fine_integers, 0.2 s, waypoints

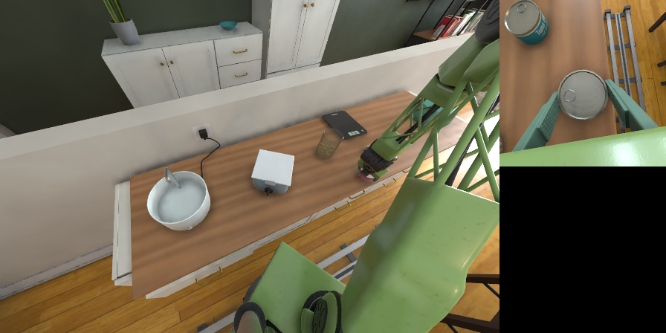R 745 21 29, 48 -20 -86, -38 -93 1, 76. Base. Camera 0 237 740, 48 34 -80, 58 -81 0
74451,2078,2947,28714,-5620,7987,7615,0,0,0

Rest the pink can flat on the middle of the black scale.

74448,2088,2952,28716,-5614,7984,4001,16,-3,0
